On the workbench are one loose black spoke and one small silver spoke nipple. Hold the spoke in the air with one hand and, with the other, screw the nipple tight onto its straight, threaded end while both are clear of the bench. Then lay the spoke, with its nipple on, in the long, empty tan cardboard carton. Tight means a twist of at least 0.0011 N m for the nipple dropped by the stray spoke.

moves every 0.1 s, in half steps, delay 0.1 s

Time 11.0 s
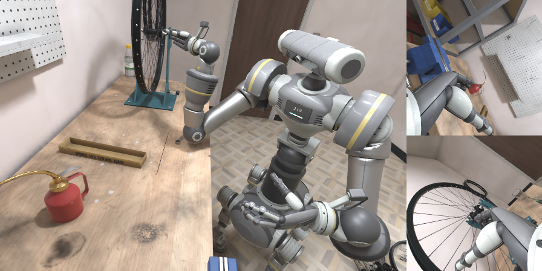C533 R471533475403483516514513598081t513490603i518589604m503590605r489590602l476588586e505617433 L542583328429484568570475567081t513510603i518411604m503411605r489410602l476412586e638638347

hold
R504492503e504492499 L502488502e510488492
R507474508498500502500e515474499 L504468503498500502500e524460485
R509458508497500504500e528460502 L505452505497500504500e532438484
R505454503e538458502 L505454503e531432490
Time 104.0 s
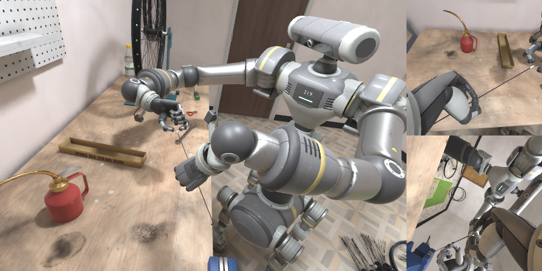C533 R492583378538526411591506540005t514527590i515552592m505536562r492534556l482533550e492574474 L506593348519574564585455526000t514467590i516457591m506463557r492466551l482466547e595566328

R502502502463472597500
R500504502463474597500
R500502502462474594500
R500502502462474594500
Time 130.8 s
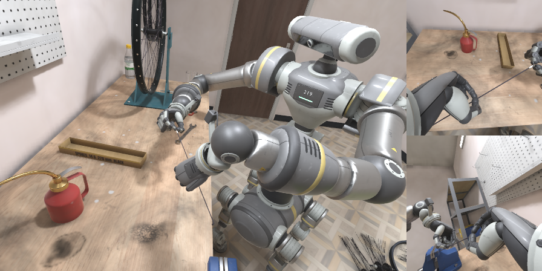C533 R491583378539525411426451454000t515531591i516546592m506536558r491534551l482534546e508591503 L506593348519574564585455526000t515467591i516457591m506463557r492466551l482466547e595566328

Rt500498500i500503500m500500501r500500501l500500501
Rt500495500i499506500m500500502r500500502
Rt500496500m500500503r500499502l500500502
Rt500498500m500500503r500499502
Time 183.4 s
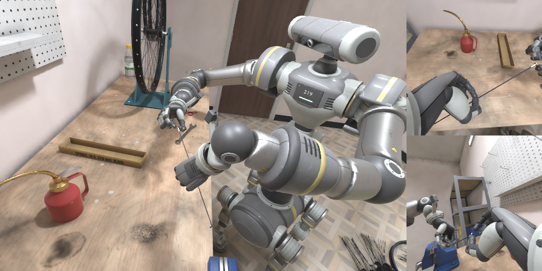C533 R492581376537534414437441450005t514527591i515552592m506537562r492534555l482533549e504584502 L506593348519574564585455526000t515467590i517457592m505463557r492466551l482466547e595566328

R500500500462464592500
R502498500462462592500
R504498501462462592500
R504498501462464592500
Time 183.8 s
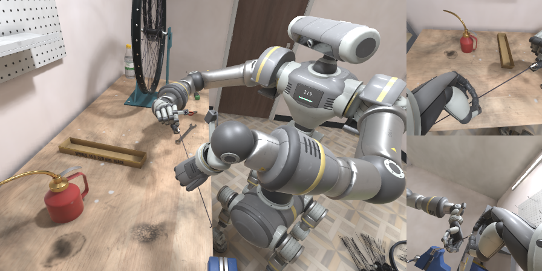C533 R492580376537534414506406466005t514527591i515552592m505537562r492534555l482533550e501585494 L506593348519574564585455526000t515467590i517457592m505463557r492466551l482466547e595566328

R502498500462464592500
R502498500464464593500
R504500501464464593500
R504500501462462592500
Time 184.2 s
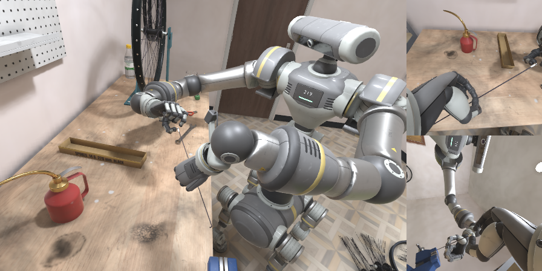C533 R492580376537534413572430504005t514527591i515552592m505537562r492534555l482533550e497585480 L506593348519574564585455526000t515467590i517457592m505463557r492466551l482466547e595566328

R504500501462462592500
R504500501464464593500
R504500503464466593500
R502500502462464592500
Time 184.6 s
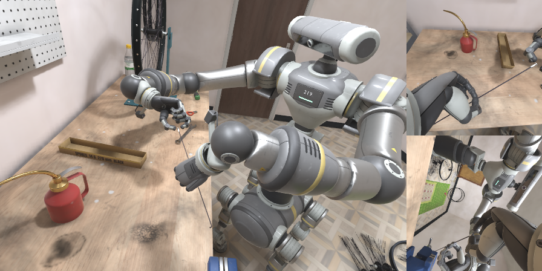C533 R493580376538534414592499540005t514527591i515552592m505537562r492534555l482533550e493580469 L506593348519574564585455526000t515467590i517457592m505463557r492466551l482466547e595566328

R500502502462464592500
R500502500462464594500
R500502502462464594500
R500502502462466592500
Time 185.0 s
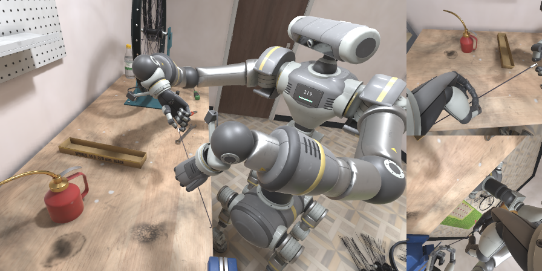C533 R493581377538533414553569550005t514527591i515552592m505537562r492534555l482533550e492574470 L506593348519574564585455526000t515467590i517457592m505463557r492466551l482466547e595566328

R500502500462466592500
R500502500462464592500
R498502502462464592500
R498502502462466592500
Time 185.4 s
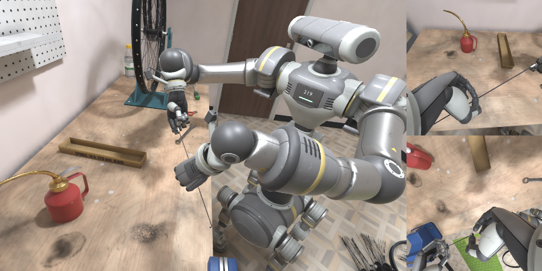C533 R493581377538533414481594528005t514527591i515552592m505537562r492534555l482533550e493573479 L506593348519574564585455526000t515467590i517457592m505463557r492466551l482466547e595566328

R498502500462466592500e517498563
R496500499462464592500
R496500499462464592500
R498500500462466592500
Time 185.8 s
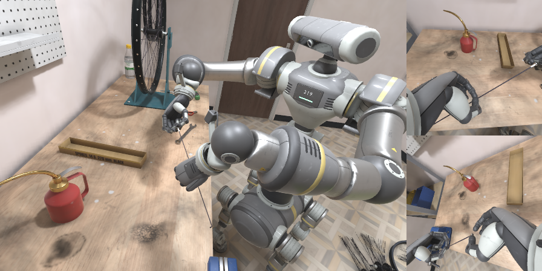C533 R493581377538534414421560488005t514527591i515552592m505537562r492534555l482533550e496573492 L506593348519574564585455526000t515467590i517457592m505463557r492466551l482466547e595566328

R496498499462466592500
R498498500471472571500
R500500500485486534500
hold
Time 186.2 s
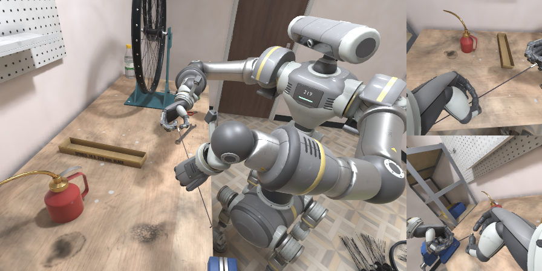C533 R493581377538534414408501460005t514527591i515552592m505537562r492534555l482533550e501574502 L506593348519574564585455526000t515467590i517457592m505463557r492466551l482466547e595566328

hold
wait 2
R500500498t500503500i500496500
Rt500504500i501495500
Rt500504500i501494500
